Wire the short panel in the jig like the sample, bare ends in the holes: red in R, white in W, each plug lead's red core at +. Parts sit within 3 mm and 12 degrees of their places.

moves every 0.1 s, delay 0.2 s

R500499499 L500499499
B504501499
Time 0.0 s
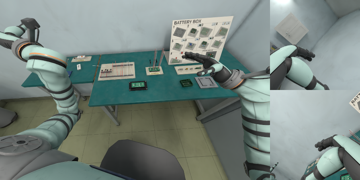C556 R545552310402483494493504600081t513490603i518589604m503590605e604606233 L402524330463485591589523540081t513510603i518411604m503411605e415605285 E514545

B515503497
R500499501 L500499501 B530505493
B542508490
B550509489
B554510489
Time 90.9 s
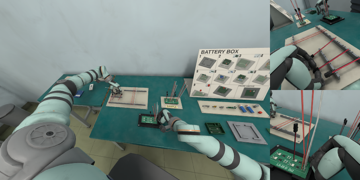C548 R521627310448584517521493598000t518537568i514542605m505537563e598602235 L453633363496589454401501512005t515474590i515448591m506463562e413571323 E529539

Lt500497500i500505500
hold
Lt500501500i500501500
Lt500501499i500500499m500500499
Lm500500498
L500497499t500498499i500502499
L501493499m500500498
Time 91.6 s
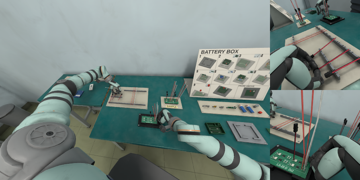C548 R521627311448584517521493598000t518537568i514542605m505537563e598602235 L453633363496589454401501512000t515471590i515453592m506463562e413571323 E529539

L501487499
L501481499
L500482499
L500490498
hold
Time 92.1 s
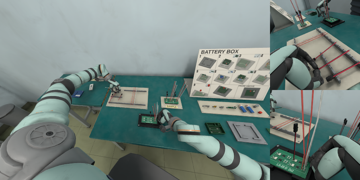C548 R521627310448584517521493598000t518537568i514542605m505537563e598602235 L453628363496589454401501512000t515470590i516454591m506463560e411568323 E529539

hold
L505489494502502497500
L509478488505504493500
L511476483509508488500
L514478480512511483500
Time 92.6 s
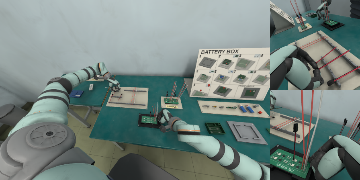C548 R521627310448584517521493598000t518537568i514541605m505537563e598602235 L454624362497589455401503513000t515470590i516454592m506463559e408566322 E529539

L515481478512512480500
Ri498510501 L516484477512513480500
L517487477513513480500
L517489477513512479500
L517490477513512479500
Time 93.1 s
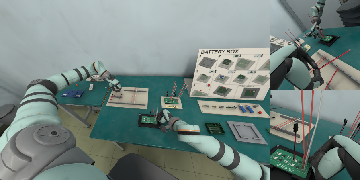C548 R521627311448584517521493598000t518537568i514542605m505537563e598602235 L462614352518595474410527536000t515470590i516454592m506463559e398562315 E529539

L517491477513512480500e492511490
L517493478513512480500
L518494478513513480500
L519495477513513481500
L519495477513512481500
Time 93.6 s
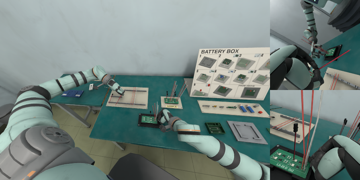C548 R521627310448584517521493598000t518537568i514542605m505537563e598602235 L472609340549586490436544563000t515470590i516454592m506463559e392565308 E529539

L520496477513512480500
L521497477513513480500
L522498478513513481500
L522498478513512481500
L524499477513512481500
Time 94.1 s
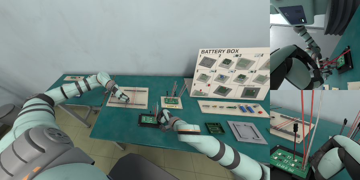C548 R521627310448584517521493598000t518537568i514542605m505537563e598602235 L485606327578562493475541588000t515470590i516454592m506463559e393577306 E529539

L525500477513512481500
L527501477513512481500
L529502477512511482500
L529503479509509486500
L526504482506506491500
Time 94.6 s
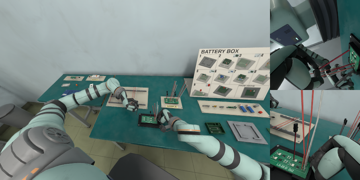C548 R521627310448584517521493598000t518537568i514542605m505537563e598602235 L498606316593535486506522597000t515470590i516454592m506463559e400587306 E529539

L521503487504503496500
L517502491
L509501495500500500500
hold
L500499499
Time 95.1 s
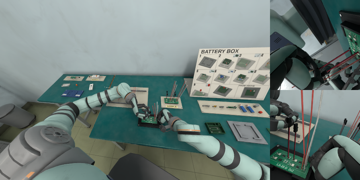C548 R521627310448584517521493598000t518537568i514542605m505537563e598602235 L511608307595522480519510598000t515470590i516454592m506463559e410595308 E529539

hold
hold
L500501500499500499500
L500503500498501498500
L500502500
L500501499
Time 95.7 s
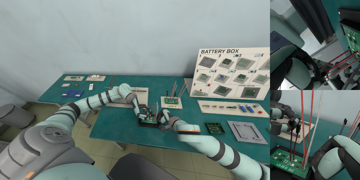C548 R521627310448584517521493598000t518537568i514542605m505537563e598602235 L512608307596521479519511598000t515470590i516454592m506463559e410596308 E529539

L500500499
hold
hold
L500500499
L501501499
L501502500
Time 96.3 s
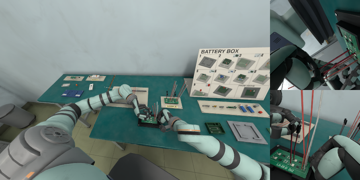C548 R521627310448584517521493598000t518537568i514542605m505537563e598602235 L512609307596520478520512597000t515470590i516454592m506463559e411597308 E529539

L500502500
hold
hold
hold
hold
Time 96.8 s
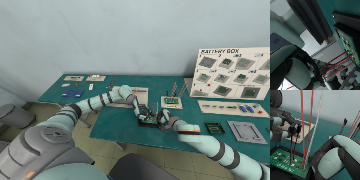C548 R521627310448584517521493598000t518537568i514542605m505537563e598602235 L512611307596520478520512597000t514470590i516454592m506463559e411597308 E529539

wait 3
Lt500499500
Ri499510501 Lt500501500i500501500
Li500499500
Lt500502500i500498500
Lt500503500i499494500m500500501
L500499500t500502500m500500502
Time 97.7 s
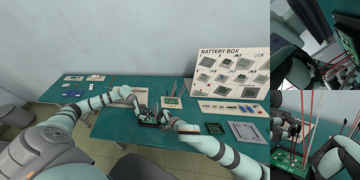C548 R521627310448584517521493598000t518537568i514542605m505537563e598602235 L512611307596520478520512597000t514471590i516454591m506463559e411597308 E529539

Ri498510501
hold
L494498501499499501500m500500501
L484497506498497504500
L479497509496493509500
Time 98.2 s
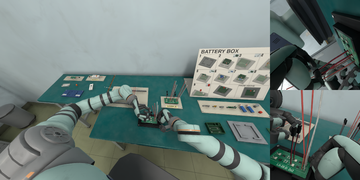C548 R521627310448584517521493598000t518537568i514542605m505537563e598602235 L511611307596520479519512597004t514473590i515448592m506463561e410597307 E529539

L481496510492487515500
L486496511490484519500
L489496511490484520500
L491495511489483520500
L493496510489483520500
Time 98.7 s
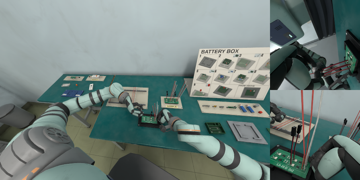C548 R521627310448584517521493598000t518537568i514542605m505537563e598602235 L502610313590542494494526596005t514473590i515448592m506463562e401590305 E529539

L494496511489484520500
L495496511489484520500e495479506
L496497512490483520500
L497497512490483520500
L497497512489483521500
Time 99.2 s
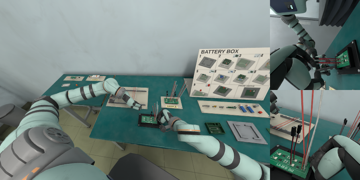C548 R521627311448584517521493598000t518537568i514542605m505537563e598602235 L497610320567574508453534581005t514473590i515448592m506463562e394578306 E529539

L497498513489483521500
L498498514489483520500
L499498514489483520500
L499499514489483521500
L499500515490483521500
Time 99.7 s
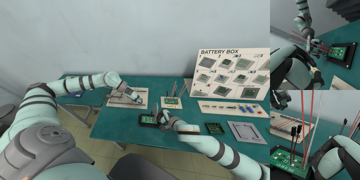C548 R521627311448584517521493598000t518537568i514542605m505537563e598602235 L495610328531595507419522554005t514473590i515448592m506463562e396565313 E529539

L499500517490483520500
L499501518489483520500
L500502519489483521500
L500503521490484521500
L500506525493487516500
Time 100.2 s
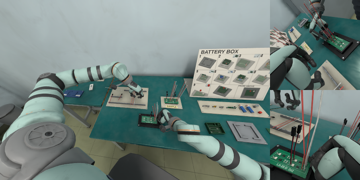C548 R521627311448584517521493598000t518537568i514542605m505537563e598602235 L493612337492599489403494522005t514473590i515448592m506463562e406560322 E529539

L500511531497493508500
L500513528
L501513520
L502509511501500500500
L501503504
